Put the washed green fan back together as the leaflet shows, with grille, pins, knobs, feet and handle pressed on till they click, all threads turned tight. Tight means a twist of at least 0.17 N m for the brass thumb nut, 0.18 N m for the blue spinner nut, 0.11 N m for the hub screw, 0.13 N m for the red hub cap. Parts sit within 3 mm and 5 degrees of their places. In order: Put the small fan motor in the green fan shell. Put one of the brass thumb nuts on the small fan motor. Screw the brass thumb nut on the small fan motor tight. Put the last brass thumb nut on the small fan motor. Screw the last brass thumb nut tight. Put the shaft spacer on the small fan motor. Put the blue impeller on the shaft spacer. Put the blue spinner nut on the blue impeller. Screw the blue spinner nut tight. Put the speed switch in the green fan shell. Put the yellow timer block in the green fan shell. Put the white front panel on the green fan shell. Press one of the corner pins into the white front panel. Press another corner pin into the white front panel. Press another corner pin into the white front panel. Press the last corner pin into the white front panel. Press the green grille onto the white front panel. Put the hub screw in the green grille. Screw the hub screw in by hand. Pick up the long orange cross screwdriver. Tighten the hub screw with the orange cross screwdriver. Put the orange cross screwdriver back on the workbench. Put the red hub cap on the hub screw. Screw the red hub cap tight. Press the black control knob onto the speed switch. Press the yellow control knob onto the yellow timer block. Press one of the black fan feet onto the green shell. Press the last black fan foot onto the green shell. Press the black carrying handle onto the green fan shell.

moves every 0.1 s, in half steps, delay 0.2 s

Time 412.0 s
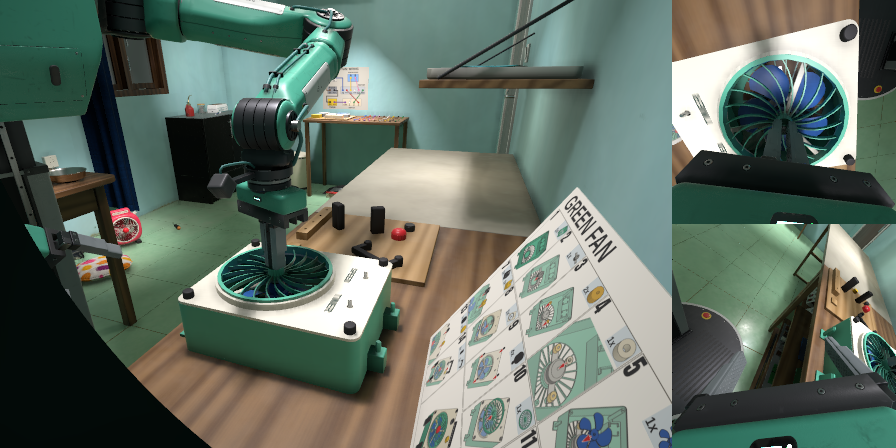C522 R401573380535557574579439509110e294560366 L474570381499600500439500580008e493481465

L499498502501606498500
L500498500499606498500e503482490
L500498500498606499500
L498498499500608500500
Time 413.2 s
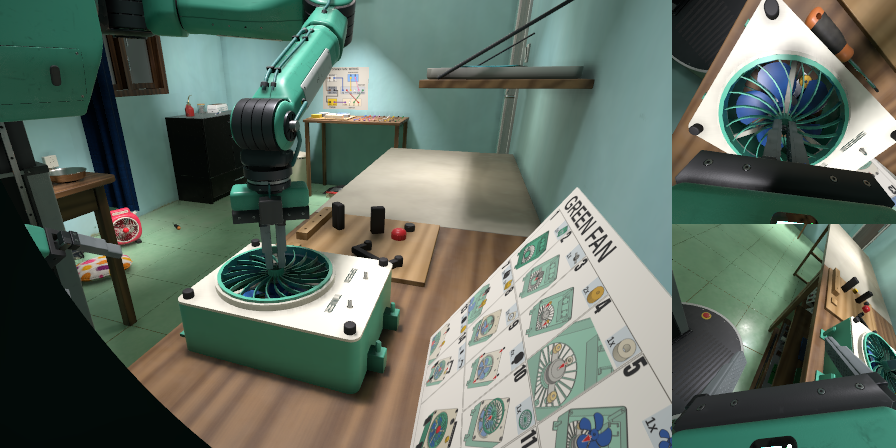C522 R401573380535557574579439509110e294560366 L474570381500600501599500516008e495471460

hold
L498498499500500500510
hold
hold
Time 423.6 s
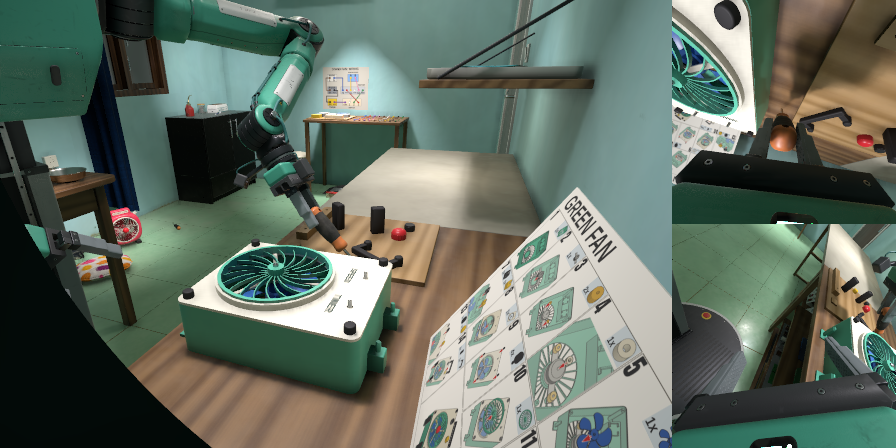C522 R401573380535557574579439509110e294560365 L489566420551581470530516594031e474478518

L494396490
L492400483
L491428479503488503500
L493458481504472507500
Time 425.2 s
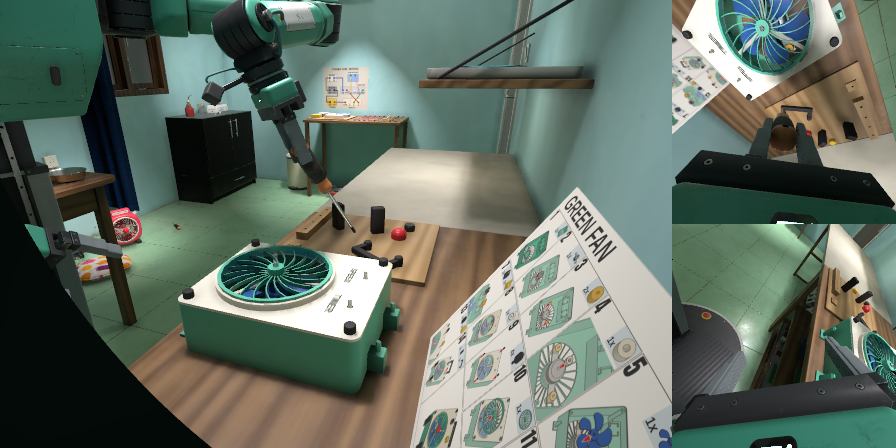C522 R401573380535557574579439509110e294560366 L484534407532594506450511586031e489469492

L487488478493462513500
L485488477493464511500
L487488478491464510500
L488488476491462510500
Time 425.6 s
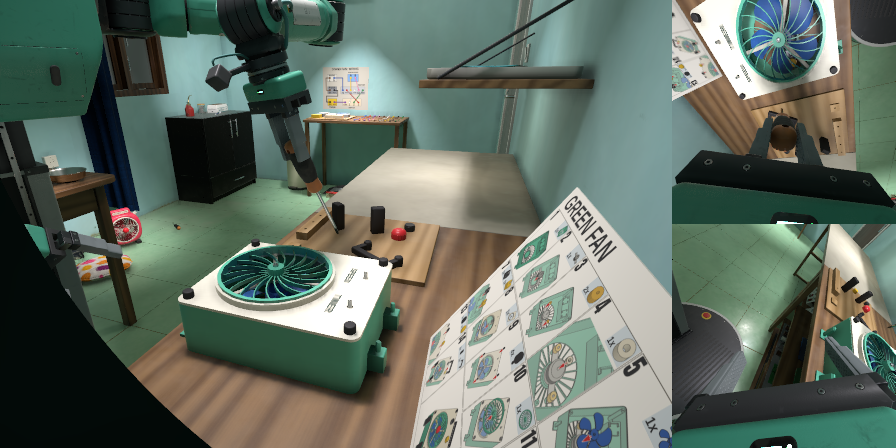C522 R401573380535557574579439509110e294560366 L482532403522597509429510570031e491470487

L488488476491462510500
L488488476489462510500e503498488
L488488476487462509500
L488488476488464507500
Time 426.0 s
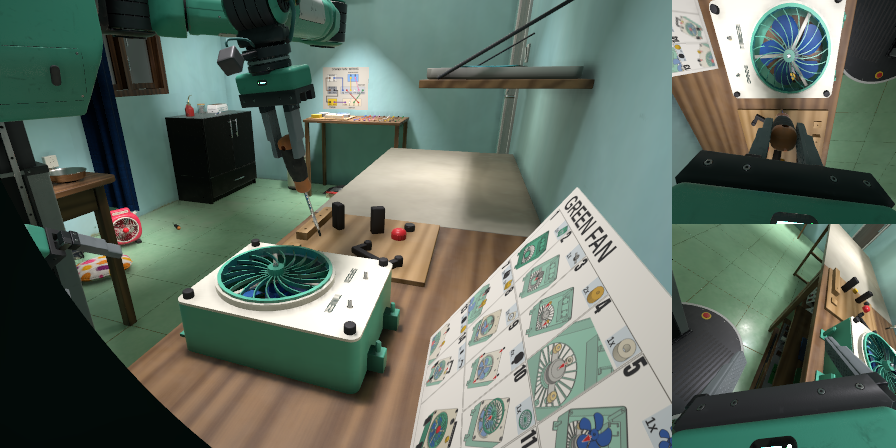C522 R401573380535557574579439509110e294560366 L479530398512599508412507547031e491471484

L490488477488464507500
L490488475488462507500
L490488475486462505500
L489486472487462503500
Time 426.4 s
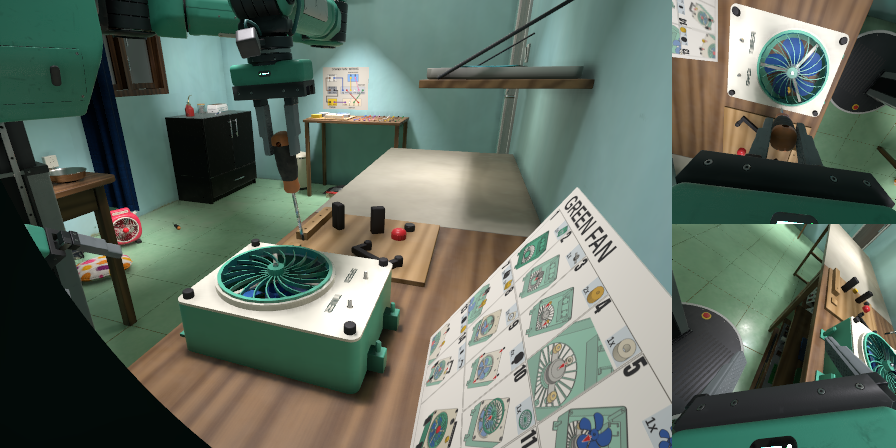C522 R401573380535557574579439509110e294560366 L478528392505600501402505520031e492472483

L488488474487462503500
L490488475487462503500
L492488475485464502500
L493490473485464500500e502498494
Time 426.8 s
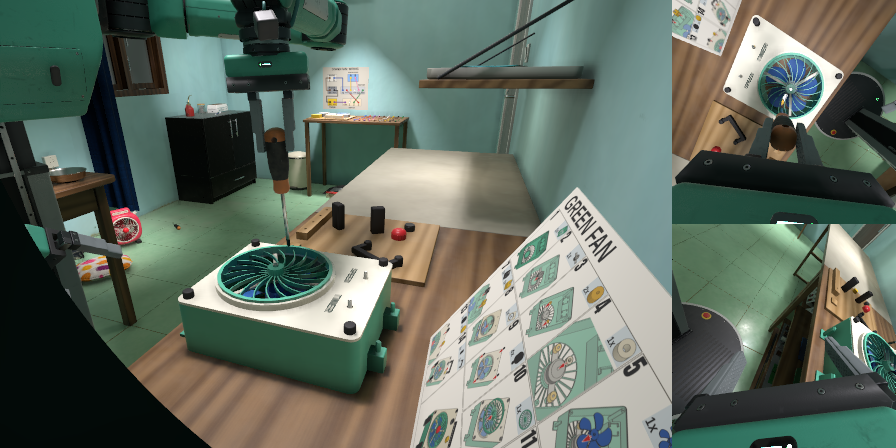C522 R401573380535557574579439509110e294560366 L476525386504600491401503488031e492473482

L492494475488468499500
L494496478490474499500
L493500486494484500500
L496498493
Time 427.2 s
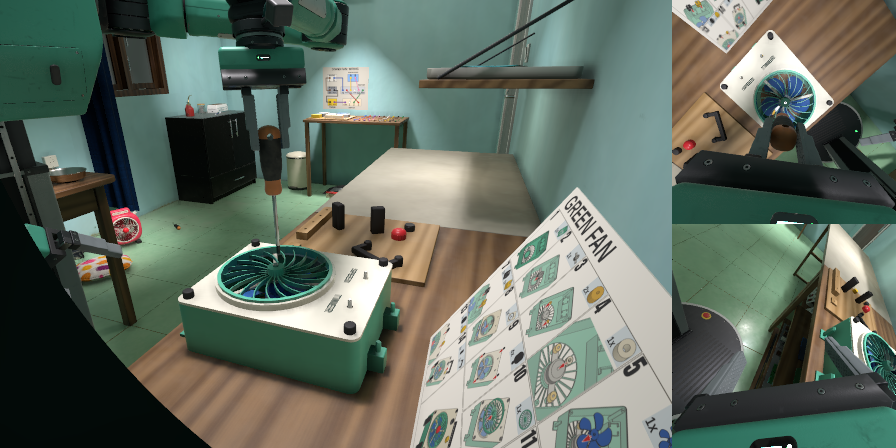C522 R401573380535557574579439509110e294560366 L475524381506598484406501467031e492473480

hold
L498498499
hold
hold
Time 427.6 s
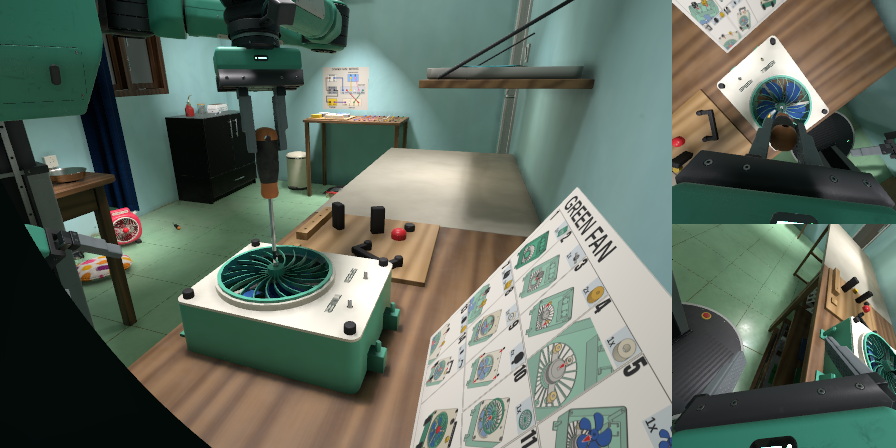C522 R401573380535557574579439509110e294560366 L475525380507598482407500462031e492474480

hold
L498504499
L499508498
L499508498
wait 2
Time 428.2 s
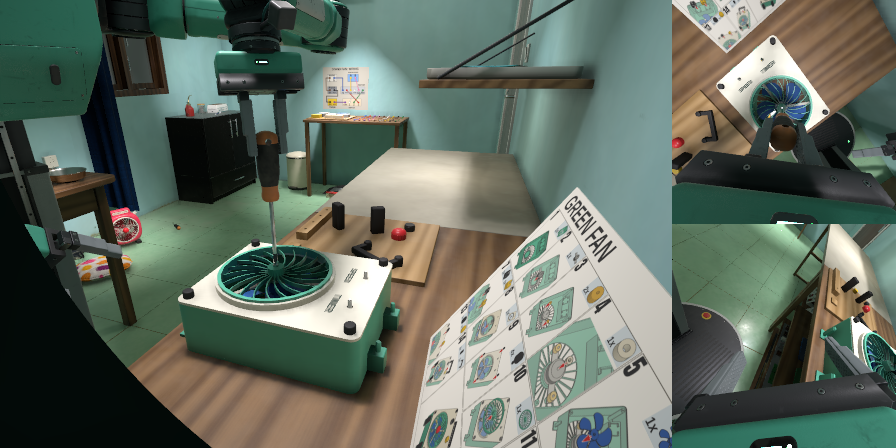C522 R401573380535557574579439509110e294560366 L475526380507598482407500462031e492474479

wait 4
L496498499
L496500499
L496502501
L498502501
L498502499
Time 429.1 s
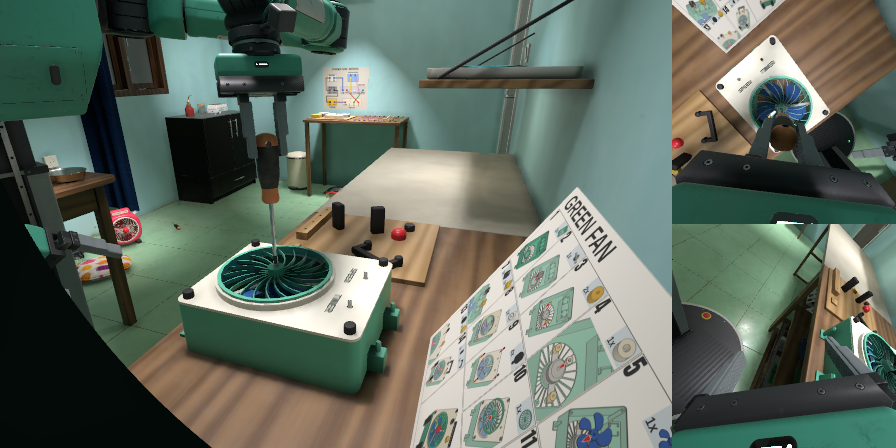C522 R401573380535557574579439509110e294560366 L475527380507598482407500462031e492475479

L498504499
L496506499
L498498499
hold
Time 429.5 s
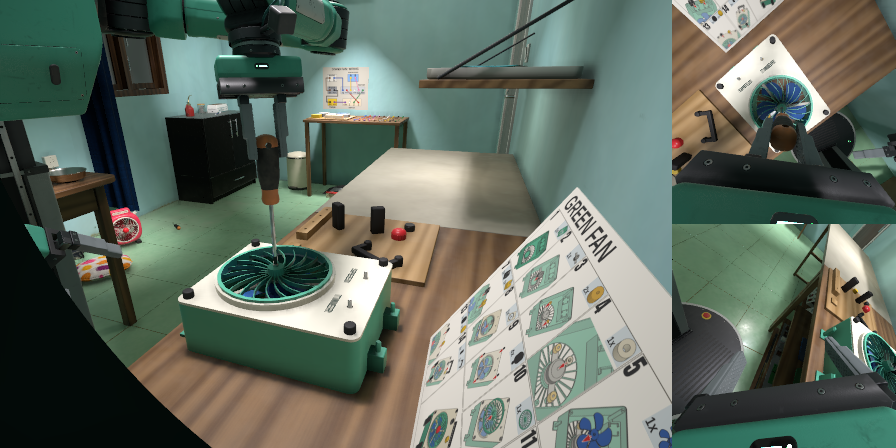C522 R401573380535557574579439509110e294560366 L475527380507598483407500462031e492475479

hold
hold
hold
hold
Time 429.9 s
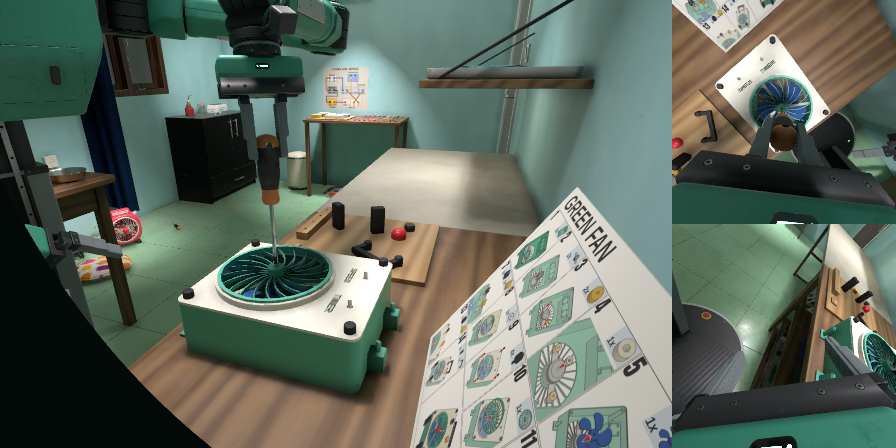C522 R401573380535557574579439509110e294560366 L475527380507598483407500462031e492475479

L496498499500504500500
L496502499499516498500
L497504497498528499500
L497504497500534500500
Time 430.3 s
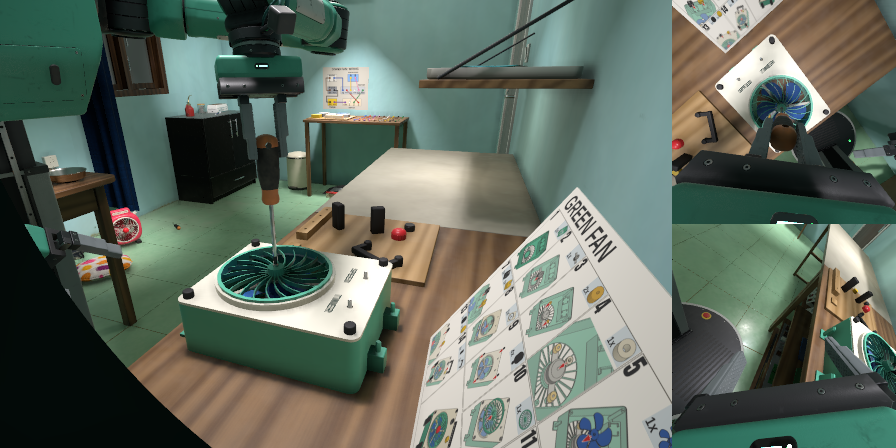C522 R401573380535557574579439509110e294560366 L475527380506598482406500467031e492475479

L497504497500534500500
L496504499498534499500
L494506498498534499500
L494506498498534499500
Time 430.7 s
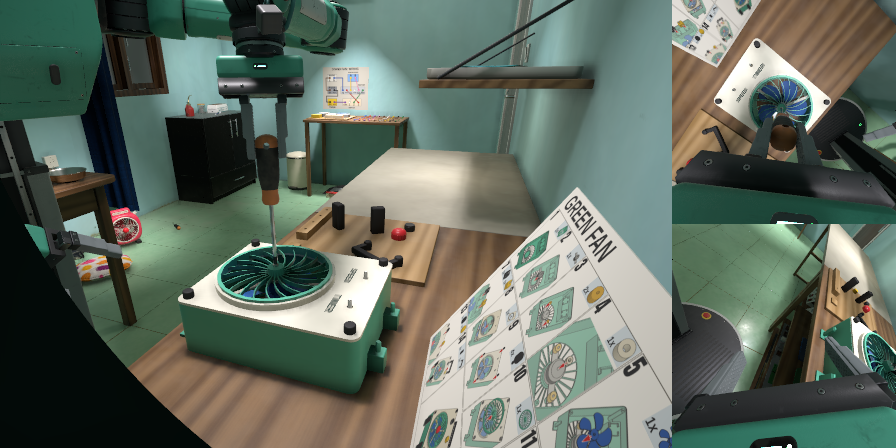C522 R401573380535557574579439509110e294560365 L475527379501598481400500491031e492475480

L494504498498536499500
L496504499500536500500
L497506497500534500500
L494506498498534499500
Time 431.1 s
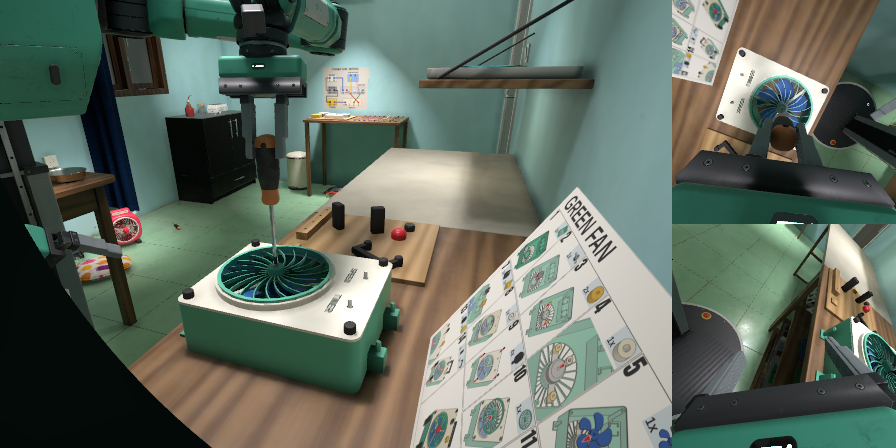C522 R401573380535557574579439509110e294560365 L474527379497598481401500517031e492475481

L494504498498534499500
L496504499498534499500
L496506499500534500500
L494506498500534500500
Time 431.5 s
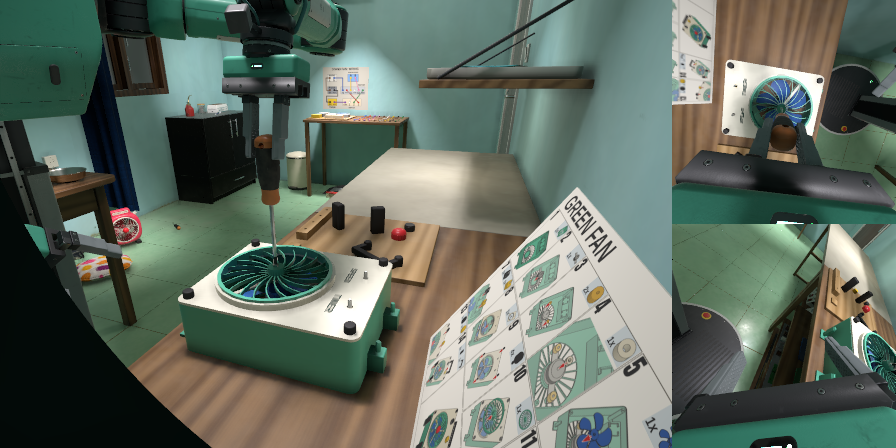C522 R401573380535557574579439509110e294560365 L474527379492598483408500540031e492475480

L494506500498534499500
L496504501498534499500
L496504501498534499500
L496504501500534500500
